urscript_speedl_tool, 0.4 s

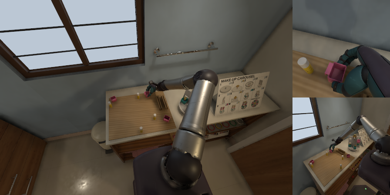R 16 805 671, -47 86 -17, -13 12 98, 40, tips 15 19 124, 24 73 125, 6 74 125, -10 40 58, -21 41 53. Base. Head -11 52. Camera 852, 0 79 61, 100 0 0

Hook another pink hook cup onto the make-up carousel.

speedl(in_tool([-0.129, -0.048, -0.195, 0.31, -0.03, 0.09]), a=5)
rq_move(189)
set_thumb([0.000, 0.000, 0.000])
set_index([0.000, 0.000, 0.000])
set_middle([0.000, 0.000, 0.000])
set_ring([0.000, 0.003, -0.003])
set_little([-0.001, 0.003, -0.006])
set_base([0.000, 0.000, 0.000])
set_head([0.00, 0.00])
